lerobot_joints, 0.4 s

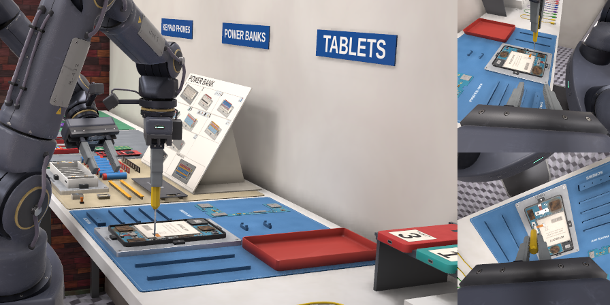R joints -37 24 1 105 -18 66 62, 362 -21 987, 0 0 -100, 26 97 0, 15. L joints 9 2 -18 128 36 62 51, 316 186 972, 15 -76 -63, -98 -19 0, 40. Torso joints 471. Base. Camera -86 -1355 1301, 40 90 -18, 92 -40 4
{"right_j1.pos": -36.8, "right_j2.pos": 23.8, "right_j3.pos": 1.4, "right_j4.pos": 104.6, "right_j5.pos": -18.0, "right_j6.pos": 65.6, "right_j7.pos": 62.5, "right_grip.pos": 14, "left_j1.pos": 9.1, "left_j2.pos": 1.6, "left_j3.pos": -18.3, "left_j4.pos": 128.1, "left_j5.pos": 36.0, "left_j6.pos": 62.1, "left_j7.pos": 51.1, "left_grip.pos": 36, "t1.pos": 470.6, "forward.pos": 0.0, "left.pos": 0.0, "turn_left.pos": 0.0}

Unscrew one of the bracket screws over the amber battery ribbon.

{"right_j1.pos": -40.6, "right_j2.pos": 23.7, "right_j3.pos": -3.6, "right_j4.pos": 105.1, "right_j5.pos": -16.0, "right_j6.pos": 64.3, "right_j7.pos": 86.1, "right_grip.pos": 0, "left_j1.pos": 9.1, "left_j2.pos": 1.6, "left_j3.pos": -18.3, "left_j4.pos": 128.1, "left_j5.pos": 36.0, "left_j6.pos": 62.1, "left_j7.pos": 51.1, "left_grip.pos": 36, "t1.pos": 470.6, "forward.pos": -0.1, "left.pos": 0.1, "turn_left.pos": 0.0}
